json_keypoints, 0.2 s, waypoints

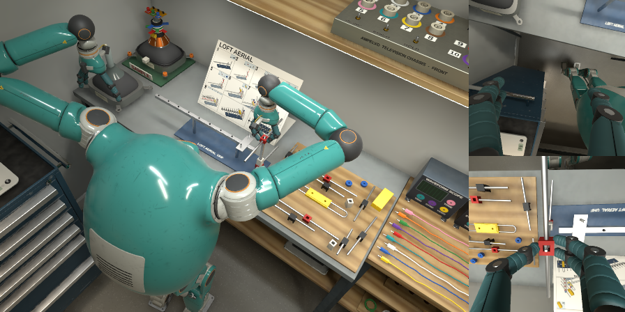R 410 -162 207, 0 -6 -100, 10 99 -6, 19, tips 0 -19 145, 12 18 146, -12 17 147. L 215 377 334, 0 0 -100, 0 -100 0, 126, tips 0 75 145, 12 -74 147, -12 -74 147. Base. Camera -432 -409 1186, 57 24 -78, 46 -89 6
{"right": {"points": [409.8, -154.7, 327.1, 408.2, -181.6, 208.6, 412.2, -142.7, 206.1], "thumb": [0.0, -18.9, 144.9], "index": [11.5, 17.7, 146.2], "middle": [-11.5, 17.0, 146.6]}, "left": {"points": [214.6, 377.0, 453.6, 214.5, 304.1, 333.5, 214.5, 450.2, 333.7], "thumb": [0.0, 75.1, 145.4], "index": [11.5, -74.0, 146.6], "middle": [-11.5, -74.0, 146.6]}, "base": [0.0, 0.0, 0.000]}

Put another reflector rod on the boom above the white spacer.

{"right": {"points": [410.0, -154.7, 322.6, 409.1, -174.2, 203.6, 411.6, -150.0, 202.1], "thumb": [0.0, -3.5, 138.8], "index": [11.5, 5.0, 141.3], "middle": [-11.5, 3.2, 141.7]}, "left": {"points": [215.0, 377.0, 453.4, 214.9, 304.1, 333.3, 214.9, 450.2, 333.5]}}
